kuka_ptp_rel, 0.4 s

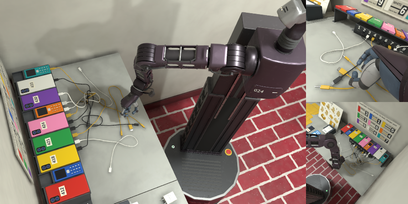R joints -25 78 -84 86 -63 -64 -142, 69 -500 62, 35 18 -92, 52 -85 3, 10, tips 14 23 90, 15 55 91, 5 37 61, -9 34 54, -18 33 49. Torso joints 841. Base. Camera 853 -526 1450, -53 8 -84, -5 99 12

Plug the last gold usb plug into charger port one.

PTP_REL {A1 1.51, A2 -0.91, A3 -0.97, A4 -5.14, A5 -11.89, A6 1.83, A7 -3.81}
GRIP(9.5)
SET_thumb({thumb_x 0.0, thumb_y 1.4, thumb_z 0.7})
SET_index({index_x 0.2, index_y 0.3, index_z 0.7})
SET_middle({middle_x -0.1, middle_y 0.0, middle_z -0.3})
SET_ring({ring_x 0.0, ring_y -0.1, ring_z -0.3})
SET_little({little_x -0.1, little_y -0.1, little_z -0.1})
